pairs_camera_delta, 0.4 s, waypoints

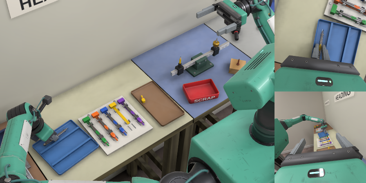R 254 -239 1495, -86 41 -29, -50 -61 62, 110. L -301 160 1523, 30 39 87, 72 51 -48, 11. Camera 2043, 0 -68 -73

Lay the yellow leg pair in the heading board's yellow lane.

R: position x=+0 y=+0 z=+0 rotation rx=+0.0 ry=+0.0 rz=+0.0 | L: position x=+42 y=-30 z=-12 rotation rx=-3.1 ry=-10.2 rz=-8.7 grip=-11
